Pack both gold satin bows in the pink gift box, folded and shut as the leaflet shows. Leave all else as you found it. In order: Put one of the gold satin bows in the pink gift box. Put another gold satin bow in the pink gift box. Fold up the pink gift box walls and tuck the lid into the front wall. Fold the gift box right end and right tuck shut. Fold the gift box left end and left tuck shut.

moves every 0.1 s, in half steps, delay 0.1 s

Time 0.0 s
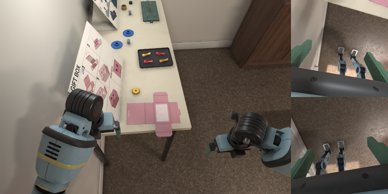C556 R575670305500600501599500511110e636623258 L464654312501600500599499510110e442624243

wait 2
B501498503
B502495505
B502493508
B503491510
B504488513
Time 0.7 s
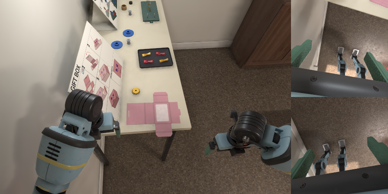C556 R575670307500600501599500513110e637623261 L463654311501600500599499513110e443624242

B505486515
B505485518
B506483520
B507480522
B508478524
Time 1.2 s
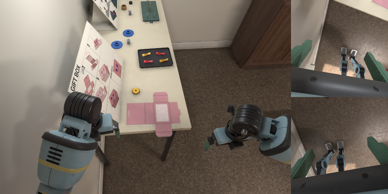C556 R575670313500600501598500520110e640623272 L463654310501600500598499519110e448624239

B508477526
B509475529
B510473531
B511471532
B511470534
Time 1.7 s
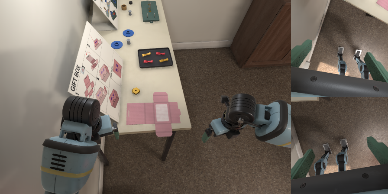C556 R573670323500600501595500531110e643623290 L463654307501600500595499530110e456624235

B511469536
B512468537
B513466538
B513465540
B513464541
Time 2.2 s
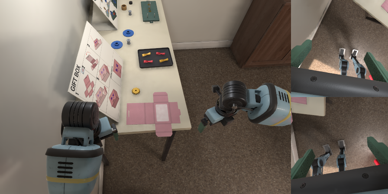C556 R570670337500600501589500545110e644623313 L463654304501600500589499545110e466624232

B514463541
B514463542
B514462544
B515462544
B515461544
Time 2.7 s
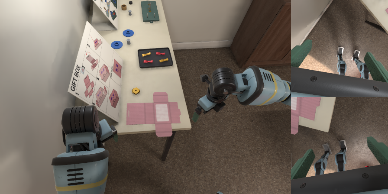C556 R564670351500600501580500560110e641623338 L464654300501600501581499559110e479624230

B515461545
B515461545
B515460545
B514460544
B514461544
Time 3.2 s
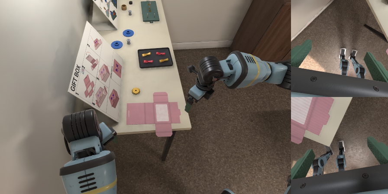C556 R556670362499600501570500571110e633623365 L465654297501600501570499571110e493624230

B515462544
B515462544
B514463543
B514463542
B514464541
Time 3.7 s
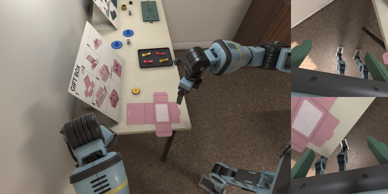C556 R546670373499600501557500582110e621623388 L467654294500600501558499582110e505624232

B513465540
B512466538
B512467537
B511469535
B511471534
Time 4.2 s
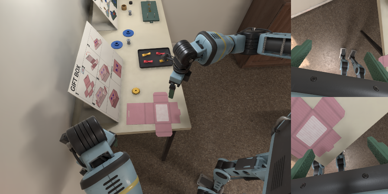C556 R535670382499600500544500590110e608623407 L470654291500600501544499590110e516624236

B511472532
B510473530
B509475528
B508477526
B507479524
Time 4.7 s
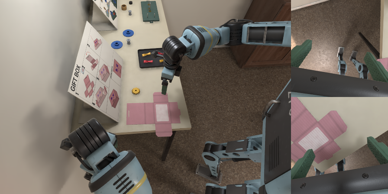C556 R527670387499600500535500594110e596623420 L471654290500600501535499594110e524624240

B507481522
B506483520
B505484518
B505486515
B504489512
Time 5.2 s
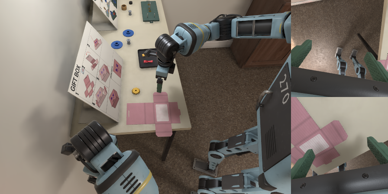C556 R521670389499600500528500596110e587623428 L473654289500600501528499596110e528624243

B503492510
B502494508
B501496505
B501498502
hold
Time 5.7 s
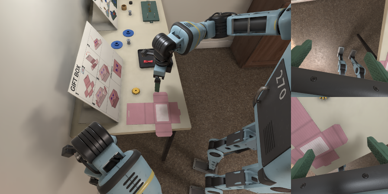C556 R519670390499600500525500597110e584623431 L473654288500600501525499597110e530624244

B500499501
B500498502
B501497503
B501496504
B502495505
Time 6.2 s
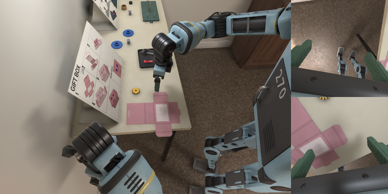C556 R518670391499600500524500597110e583623431 L473654288500600501524499597110e531624244

B502494506
B502494507
B502494508
B503493508
B503492509
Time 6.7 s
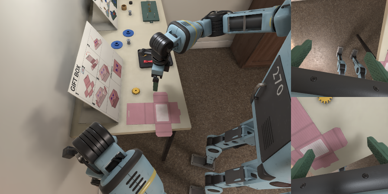C556 R515670391499600500521500598110e580623434 L474654288500600501522499598110e532624245

B503491509
B503491510
B503491510
B503491511
B503490511
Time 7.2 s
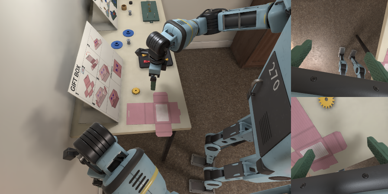C556 R512670392499600500518500598110e575623438 L474654287500600501518499598110e535624247

B503490511
B504490511
B504490512
B503490512
B503490511
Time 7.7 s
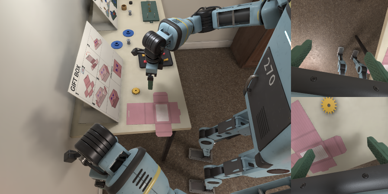C556 R508670394499600500513500599110e569623441 L475655287500600501513499599110e537624249

B503490510
B503491511
B503491510
B503491510
B503492509
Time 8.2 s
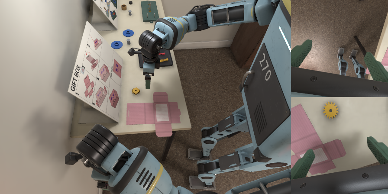C556 R505670394499600500509500600110e564623445 L476654287500600501510499600110e540624252

B503493509
B503493508
B502494507
B502495506
B501495505
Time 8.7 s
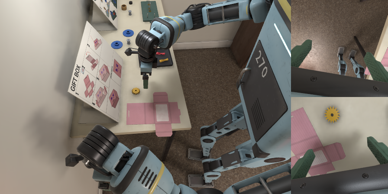C556 R502670395499600500507500600110e560623447 L477654286500600501507499600110e541624253

B501496504
B501497503
B501498503
hold
hold
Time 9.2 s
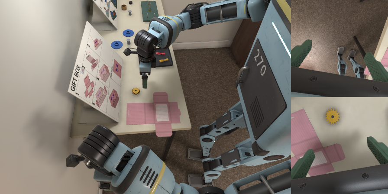C556 R502670395499600500506500600110e558623448 L477654286500600501506499600110e542624254

hold
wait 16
R501500499
R501500496497502500500
R504502490493502498500
R506502486489504497500e501498504
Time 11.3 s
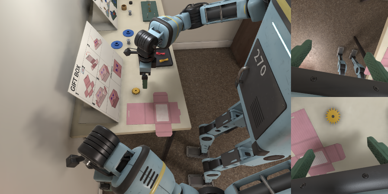C556 R502670394500600498507502600110e558624448 L477654286500600501506499600110e542624254

R506502480487506496500e500494506
R508500476485508495500e503496506
R510500473480510494500e505500509
R513496468477512494500e507498510
R515494464475514491500e505498509
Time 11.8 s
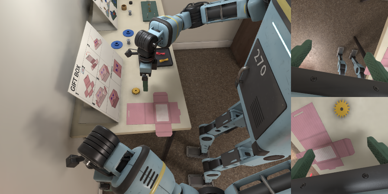C556 R505670387504598481515518597110e559623450 L477655286500600501506499600110e542624254

R515490458471516490500e507496510
R516490456469518488500e508498511
R515482455468520487500e507498513
R515474452465524481500e507498513
R512468452462528478500e510496513
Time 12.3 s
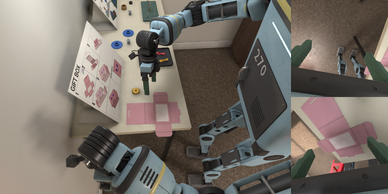C556 R509666375509587452536542583110e561622453 L477655286500600501506499600110e542624254

R508460453461530477500e511494514
R505456453459532475500e511496514
R501452458460536469500e512498516
R494442465458538465500e511496517
R486436469457540464500e514494517
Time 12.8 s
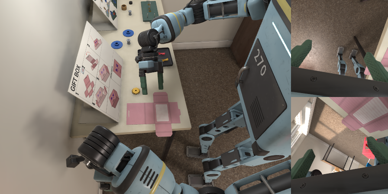C556 R510655364509563423567553551110e564621457 L477654286500600501506499600110e542624254

R479434476456542460500e514496517
R471432487457544455500e514494517
R462438498456546451500e515496519
R452438508456548448500e517494517
R444446520457548444500e517494517
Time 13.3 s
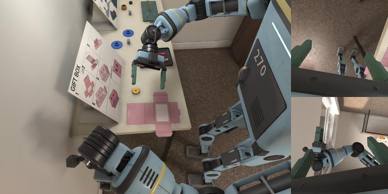C556 R501635360487523403597522492110e568619462 L477654286500600501506499600110e542624254

R437452533456548443500e517494517
R434466544456550440500e517496517
R431478555457550438500e518494519
R432492565457550436500e518492516
R436506572457552433500e518492516
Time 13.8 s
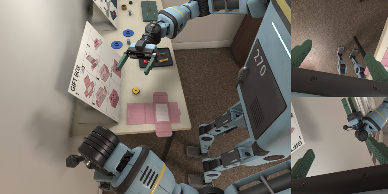C556 R483627373449503414577456454110e572616466 L477654286500600501506499600110e542624254

R442522578460550433500
R450540584459550431500
R461548587460552433500
R474560586463550433500
R488570583465548431500e515488516
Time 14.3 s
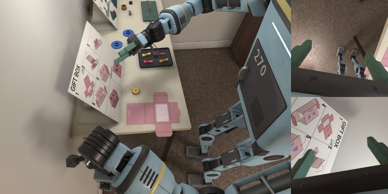C556 R471636393422516440515411457110e577614471 L477654286500600501506499600110e542624254

R503576581466548433500
R520584575469548433500
R531580570470548434500
R540574573470550437500
R547564580471556441500
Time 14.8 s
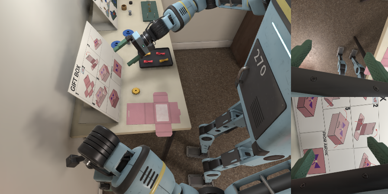C556 R475657415422552466445416497110e582611475 L477654286500600501506499600110e542624254

R554556579474560444500
R561548572477558447500
R567542564480556450500e524496510
R570534558483554453500e522498509
R573528550485550456500e520494509
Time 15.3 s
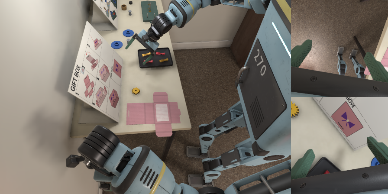C556 R491671434444582488425457551110e588610478 L477654286500600501506499600110e542624254

R571524542489548460500e517494509
R569516537492544463500e514494509
R566512531494540465500e514494509
R562506527495536469500e513492507
R556502524496532473500e513492504
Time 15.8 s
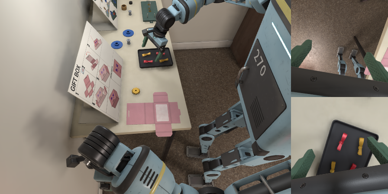C556 R512676445476597497447489584110e593608481 L477654286500600501506499600110e542624254

R552502519499528476500e510494504
R546498516500524477500e508496503
R541498511500520480500
R532494511500518486500
R527498508502514487500
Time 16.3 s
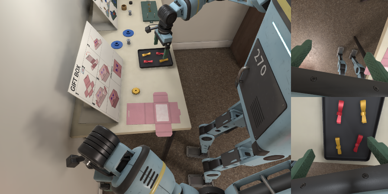C556 R523676449494600500465498594110e596606482 L477654286500600501506499600110e542624254

R520498506502510490500
R511498503500506494500
hold
hold
R500500500
